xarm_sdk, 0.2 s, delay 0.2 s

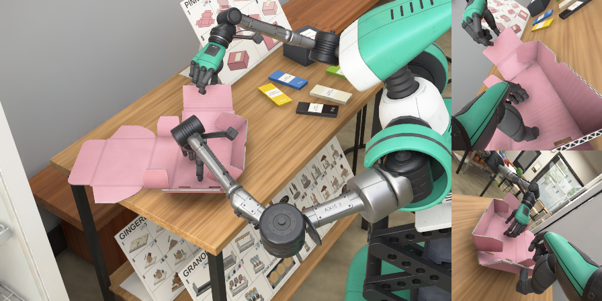R 665 -116 117, 20 25 -95, 12 95 28, 26, tips 16 19 107, 17 75 107, 6 44 74, -9 40 66, -21 39 60. L 634 83 17, 2 0 -100, -25 97 0, 64, tips 14 -6 124, 21 -85 125, 4 -85 125, -12 -86 121, -28 -88 109. Base. Camera 213 1254 1040, 22 -75 -62, -97 -24 -6
right.set_servo_cartesian([664.6, -116.3, 117.0, 163.5, 9.4, 169.9])
right.set_gripper_position(229)
right.move_thumb(16.3, 18.5, 106.7)
right.move_index(16.6, 74.7, 107.5)
right.move_middle(6.4, 44.0, 73.9)
right.move_ring(-9.5, 40.1, 66.0)
right.move_little(-20.8, 38.6, 59.8)
left.set_servo_cartesian([633.7, 82.9, 16.6, -179.8, 1.1, -165.8])
left.set_gripper_position(570)
left.move_thumb(13.8, -5.9, 123.9)
left.move_index(20.8, -85.5, 124.8)
left.move_middle(3.8, -85.1, 124.6)
left.move_ring(-12.1, -86.4, 121.4)
left.move_little(-27.7, -88.0, 109.2)
base.move(0.0, 0.0, 0.0)

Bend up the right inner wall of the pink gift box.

right.set_servo_cartesian([653.6, -32.8, 132.9, 159.5, 8.8, 169.3])
right.set_gripper_position(223)
right.move_thumb(16.5, 19.0, 106.4)
right.move_index(16.5, 74.2, 107.4)
right.move_middle(6.5, 44.1, 73.7)
right.move_ring(-9.5, 40.2, 66.1)
right.move_little(-21.0, 39.1, 59.3)
left.set_servo_cartesian([634.5, 85.5, -6.6, -179.8, 0.4, -165.9])
left.set_gripper_position(540)
left.move_thumb(14.8, -9.8, 124.3)
left.move_index(21.0, -84.6, 125.1)
left.move_middle(3.8, -85.2, 125.4)
left.move_ring(-12.1, -86.2, 121.4)
left.move_little(-27.7, -87.6, 109.4)
